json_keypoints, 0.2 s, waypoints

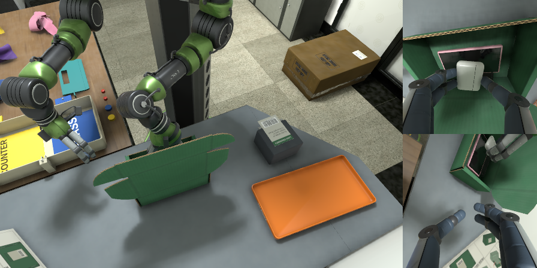R 563 -49 150, 20 63 -75, 23 71 66, 15, tips 0 -16 146, 12 16 147, -12 15 146. L 482 170 93, 26 5 -96, -42 90 -7, 41, tips 0 28 145, 12 -30 146, -12 -30 147. Base. Camera 806 386 821, -52 -17 -84, -30 95 0
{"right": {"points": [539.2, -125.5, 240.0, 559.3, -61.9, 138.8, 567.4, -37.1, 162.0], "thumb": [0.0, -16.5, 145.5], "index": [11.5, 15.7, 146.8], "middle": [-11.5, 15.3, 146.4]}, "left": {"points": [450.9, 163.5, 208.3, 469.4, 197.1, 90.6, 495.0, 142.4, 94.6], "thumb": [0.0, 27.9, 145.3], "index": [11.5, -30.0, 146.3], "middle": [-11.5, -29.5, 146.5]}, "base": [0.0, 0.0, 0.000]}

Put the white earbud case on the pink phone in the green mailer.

{"right": {"points": [539.1, -125.2, 240.1, 559.1, -61.8, 138.7, 567.3, -36.6, 162.2], "thumb": [0.0, -16.8, 146.1], "index": [11.5, 15.7, 146.9], "middle": [-11.5, 15.9, 146.9]}, "left": {"points": [464.4, 156.3, 177.3, 475.0, 186.6, 59.4, 497.1, 146.3, 60.0], "thumb": [0.0, 13.6, 141.3], "index": [11.5, -18.1, 143.9], "middle": [-11.5, -15.7, 142.9]}, "base": [0.0, 0.1, 0.000]}
